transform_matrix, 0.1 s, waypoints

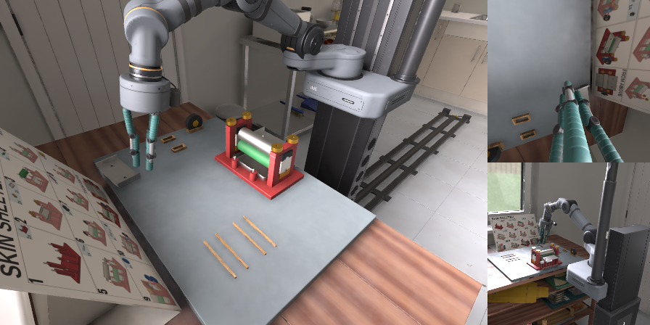R 747 -68 77, 21 2 -98, 78 60 18, 23. Base. Camera 914 474 467, -54 -60 -60, -76 65 3
matrix: -0.591 0.777 0.214 0.747 0.799 0.602 0.021 -0.068 -0.112 0.184 -0.977 0.077; gripper: 0.023
base: 0.000 0.000 0.000

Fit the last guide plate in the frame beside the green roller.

matrix: -0.595 0.767 0.238 0.779 0.793 0.609 0.022 -0.087 -0.128 0.202 -0.971 0.068
